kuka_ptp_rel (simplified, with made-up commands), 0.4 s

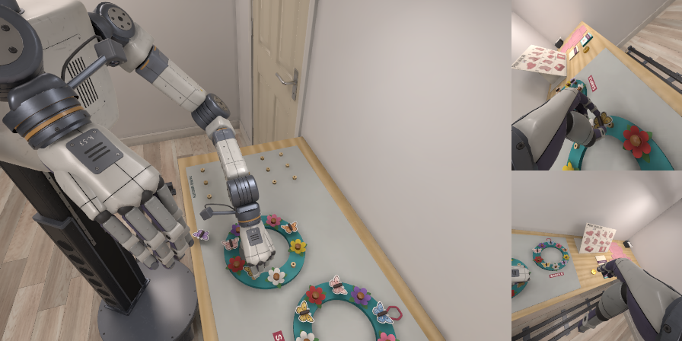R joints 95 58 -67 132 -108 105 -101, 451 -221 505, 0 0 -100, 98 -21 0, 96, tips 15 -12 123, 21 106 124, 4 106 125, -13 107 122, -28 104 102. L joints 37 20 -66 83 38 -46 0, 526 -20 78, 6 0 -100, -58 81 -3, 12, tips 15 -28 124, 16 -65 125, 7 -44 67, -10 -41 59, -22 -41 53. Torso joints 890. Base. Camera 649 -390 800, -22 70 -68, 95 30 0

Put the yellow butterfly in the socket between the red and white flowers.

R: PTP_REL {A1 -0.09, A2 0.13, A3 -0.02, A4 -0.10, A5 -0.07, A6 -0.16, A7 -0.18}
L: PTP_REL {A1 -0.44, A2 -0.40, A3 -0.20, A4 -1.10, A5 -0.81, A6 1.12, A7 -0.18}
L: GRIP(0.0)
